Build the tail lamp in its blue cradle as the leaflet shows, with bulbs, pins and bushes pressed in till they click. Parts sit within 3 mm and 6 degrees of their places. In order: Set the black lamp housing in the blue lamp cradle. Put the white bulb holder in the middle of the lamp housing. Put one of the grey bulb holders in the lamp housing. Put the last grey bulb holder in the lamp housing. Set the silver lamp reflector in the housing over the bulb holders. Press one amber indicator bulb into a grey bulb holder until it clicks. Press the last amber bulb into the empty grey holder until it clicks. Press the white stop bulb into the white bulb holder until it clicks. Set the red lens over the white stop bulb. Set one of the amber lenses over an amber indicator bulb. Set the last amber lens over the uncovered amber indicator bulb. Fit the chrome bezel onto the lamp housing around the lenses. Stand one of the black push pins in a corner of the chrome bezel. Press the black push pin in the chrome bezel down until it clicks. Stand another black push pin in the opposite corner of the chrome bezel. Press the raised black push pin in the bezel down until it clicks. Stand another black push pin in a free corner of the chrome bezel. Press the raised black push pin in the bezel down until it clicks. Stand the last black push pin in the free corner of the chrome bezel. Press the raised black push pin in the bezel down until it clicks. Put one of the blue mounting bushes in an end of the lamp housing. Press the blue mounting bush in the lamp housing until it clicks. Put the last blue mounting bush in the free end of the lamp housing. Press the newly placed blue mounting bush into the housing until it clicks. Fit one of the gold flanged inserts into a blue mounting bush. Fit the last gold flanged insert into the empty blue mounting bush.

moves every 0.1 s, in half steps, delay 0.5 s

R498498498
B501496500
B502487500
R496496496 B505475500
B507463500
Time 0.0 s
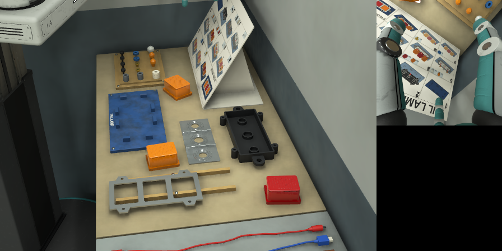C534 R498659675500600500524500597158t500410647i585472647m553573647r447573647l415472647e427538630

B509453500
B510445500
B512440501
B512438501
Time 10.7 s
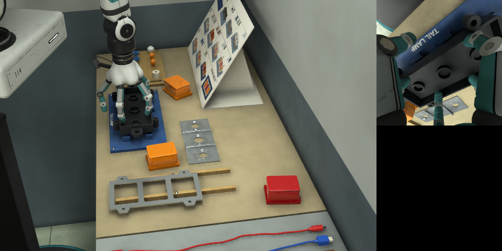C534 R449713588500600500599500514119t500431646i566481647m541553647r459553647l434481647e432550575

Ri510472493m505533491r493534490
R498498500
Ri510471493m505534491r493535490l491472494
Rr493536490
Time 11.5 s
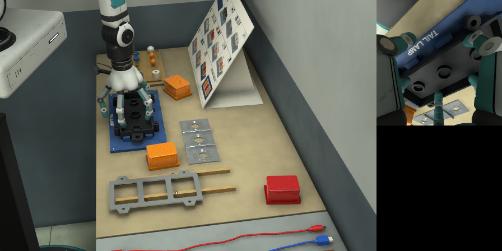C534 R449716588503600500599497514119t500431646i566481647m541553647r459553647l434481647e434553577

Rt500503500i495499500m496497500r504498500l505499500
Ri495500500m497497500r503497500l505500500
Ri496500500m497496500r503496500l504501500
Rt500502500r503496500
Rt500503500
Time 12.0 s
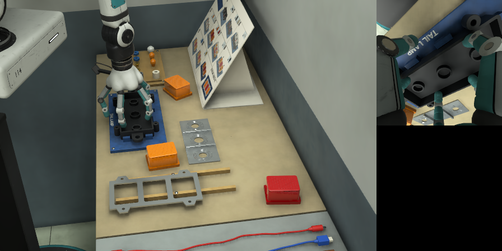C534 R449716588503600501599497514114t500436647i564481647m539552647r460552647l436481647e434553577

Rt500500501i499500500r500499500l501500500
Rt500507500i489503499m493491499r506491499l511503499
Rt500514499i479506497m487482497r513483497l521506497
Rt500521496i474508494m484477494r517478494l526508494
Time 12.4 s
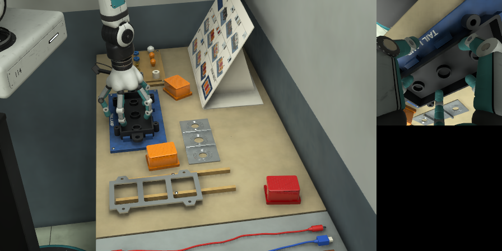C534 R449716588503600501599497513105t500438646i556482647m535548647r465548647l444482647e433553577

Rt500496500i509497501m505507501r495507501l491497501
hold
hold
hold
hold
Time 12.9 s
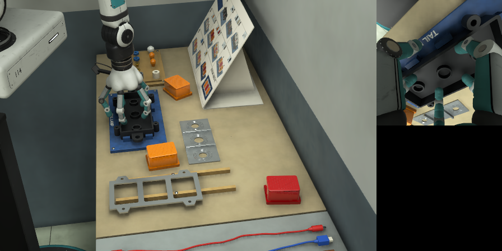C534 R449716588503600501599497513077t500449646i542486645m526536645r474536645l458486645e433553577

R498482498t500502500i498501500m499498500r502498500l503501500
R500464502t500506500i494502500m496495500r504495500l506502500
R503458518500496500500t500509500i490503500m494492500r506492500l509503500
R510460541500494500500t500511500i489503500m493491500r507491500l511503500
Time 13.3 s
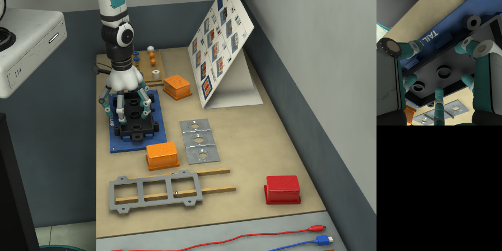C534 R449716588503600501599497514095t500443647i553483647m532544647r468544647l447483647e433553577

R520468565500490500500t500511500i489503500m493490500r507490500l511503500
R525478586500484502500t500511500i489504500m493490500r507490500l511504500
R529486594500478502500t500511500i489504500m493490500r507490500l511504500
R529490596500476502500t500511500i489504500m493491500r507491500l511504500
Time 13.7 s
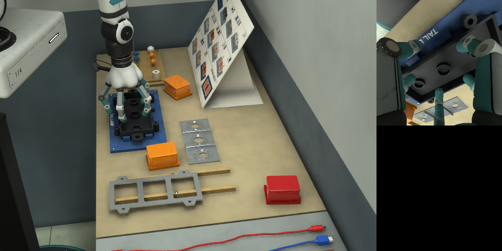C534 R449712589503600501599497514091t500446647i551484647m531543647r469543647l449484647e430548575

R529492596500476502500t500511500i489504500m493491500r507491500l512504500
R529494596500476502500t500505500i494502500m496495500r504495500l506502500
R529496594500478500500t500505500i494502500m497495500r503495500l506502500
R527498594500478500500t500504498i494502497m496494497r504494497l506502497
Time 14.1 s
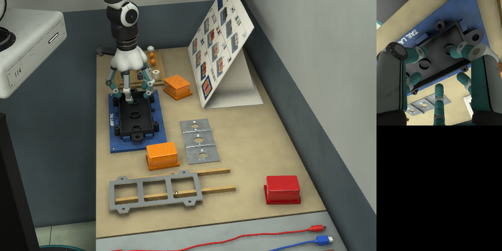C534 R453706602502600501598497521066t500458647i540487647m524533647r476533647l460487647e426547578

R525504590500482500500t500512495i484505492m490486492r510486492l516505492
R524512579500486500500t500501500i499500500m499499500r501499500l501500500
R517520553502490500500t500504499i494502498m496495498r504495498l506502498
R508524529t500496503i507497504m505507504r495507504l493498504
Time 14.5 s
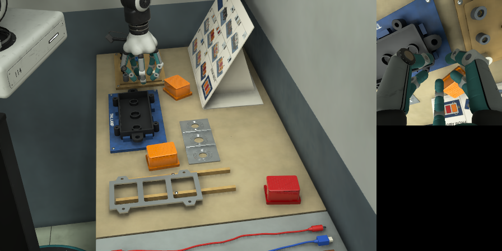C534 R461705626501600500591500541041t500471647i527491647m516523647r484523647l473491647e425555588

R501516510m504505502
hold
R498498498500500500500l497499501
Ri501500500
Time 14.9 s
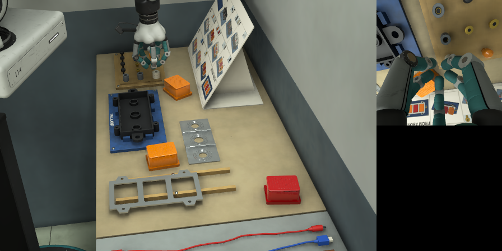C534 R466707645500600499585500552024t500478645i519494644m511515644r489515644l481494644e426565596

hold
R498500498
R498510498
R498522498
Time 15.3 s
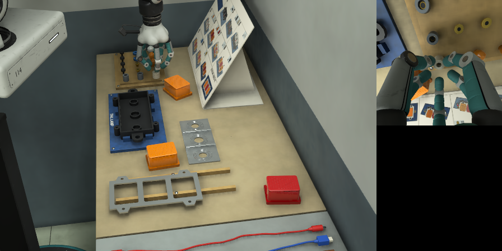C534 R467710647500600500585500553033t500475647i523492646m514520646r486520647l477493646e427567597

R500524498
R500520498
R498512498
hold
hold
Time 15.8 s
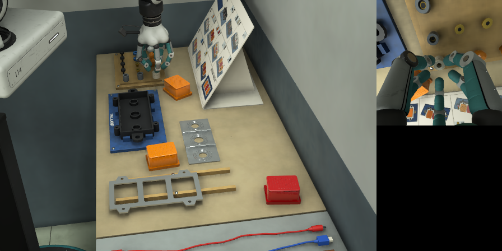C534 R467711647500600500585500553034t500475647i524492646m515521646r485521647l476492647e427568597

hold
Rt500504500i497501500m498498500r502497500l504501500
Rt500506500i496501500m497496500r503496500l505501500
Rt500506500r503495500l505501500
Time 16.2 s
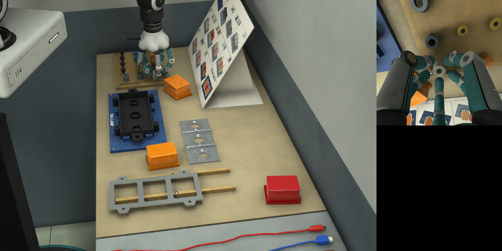C534 R467715647500600500585500553034t500475647i524492646m515521646r485521647l476492647e428571598

Rt500505500i496502500m497496500r503495500l505502500
Ri496502500m497496500
Rt500502499i498501499m499498499r502498499l502501499
R498490498t500505497i494502497m496495497r505494496l507502496
R496478496t500507496i492502495m495493495r506492494l509503494
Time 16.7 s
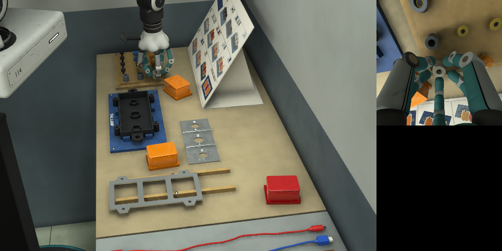C534 R467715647500600500585500553027t500479647i521493646m513518647r487518647l479493647e428571598

R493468476t500507497i492502496r506492495
R487464447500502500500t500507497i491503496m494492495r506492495l509503496
R480470421500506500500r506492495
R475480402500506500500t500507496i491503495r506491495l509502496
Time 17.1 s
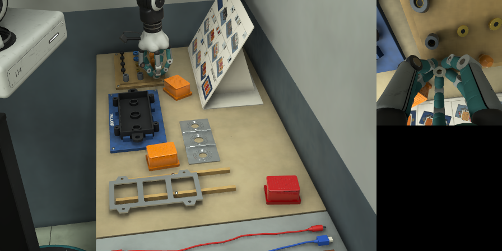C534 R467715647500600500585500553020t500483647i518494646m511515646r489515647l482494647e428571598

R472488392500508500500t500508496l510502495
R472494388500510500500i490503495m493492495
R472496390500508500500r507491494
R472498390500508500500
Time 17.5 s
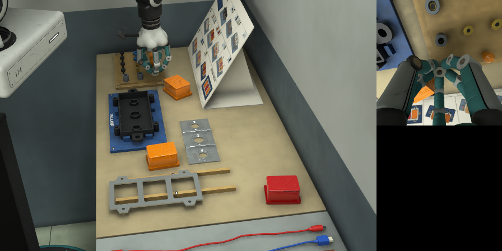C534 R466710642500600500585500552018t500484646i517494646m511514646r490514646l484495645e427565595

R474504392498508500500
R474510396498506500500
R479518419500506500500
R485526447
